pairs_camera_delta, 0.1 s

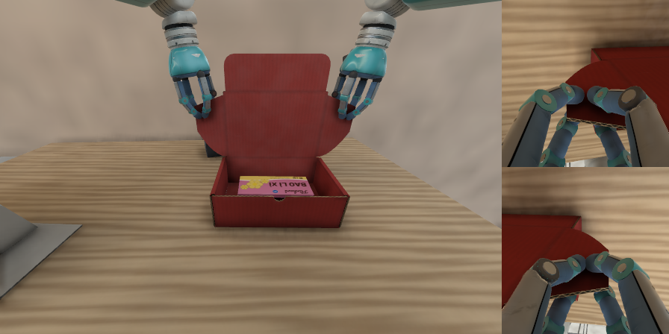R 218 -125 428, -15 87 48, 68 44 -59, 6, tips 0 -9 124, 9 0 124, 0 10 124, -11 0 124. L -114 -127 430, 15 87 47, 70 -43 57, 7, tips 0 12 123, 11 0 124, 0 -9 124, -11 0 123. Base. Head 0 28. Camera 1066, 0 -88 -47

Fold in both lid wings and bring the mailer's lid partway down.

R: position x=+0 y=+0 z=+0 grip=-6 thumb thumb_x=+0 thumb_y=+10 thumb_z=-5 index index_x=-10 index_y=+0 index_z=-6 middle middle_x=+0 middle_y=-11 middle_z=-7 ring ring_x=+10 ring_y=+0 ring_z=-7 | L: position x=+0 y=+0 z=+0 grip=-4 thumb thumb_x=+0 thumb_y=-3 thumb_z=+0 index index_x=-1 index_y=+0 index_z=-1 middle middle_x=+0 middle_y=+0 middle_z=-1 ring ring_x=+5 ring_y=+0 ring_z=+0 | base forward=+0 left=+0 turn_left=+0.0
